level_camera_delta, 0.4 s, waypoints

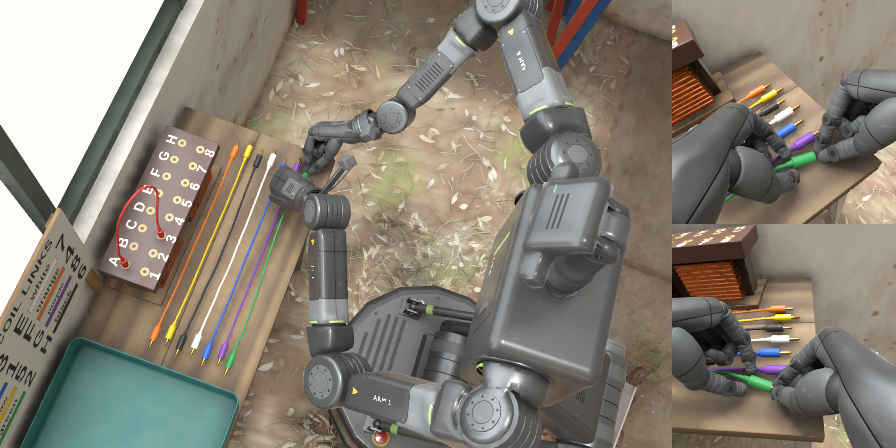R 102 1494 669, -35 74 -57, -85 0 52, 0, tips 15 41 125, 17 52 126, 6 44 65, -10 42 59, -21 41 53. L 77 1488 628, 20 93 32, 85 0 -52, 5, tips 15 -32 125, 16 -61 125, 6 -44 75, -10 -40 66, -21 -39 60. Base. Camera 1509, 10 94 34, 99 -10 0

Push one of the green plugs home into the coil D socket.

R500503499500500500500t501510497i502491496m500500499r500500499l500500500 L499500500500500500495t500494500i500505501m500500500r500500500l500500500 B500500500
